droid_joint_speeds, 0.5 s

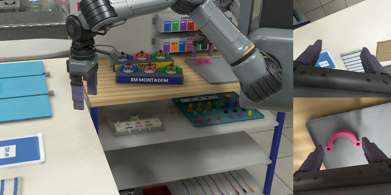R joints -39 115 -21 53 -42 50 -39, 294 -829 59, 0 0 -100, -87 -49 0, 92. L joints 138 -6 126 78 74 52 -154, 529 414 306, 0 0 -100, 0 100 0, 94. Torso joints 381. Base. Camera 144 1347 770, 20 -89 -42, -97 -22 2

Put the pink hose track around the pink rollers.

[-0.33, -0.02, 0.16, -0.17, 0.17, 0.09, 0.09, 0.02, 0.00, 0.00, 0.00, 0.00, 0.00, 0.00, 0.00, 0.00, 0.000, 0.000, 0.000, 0.000]
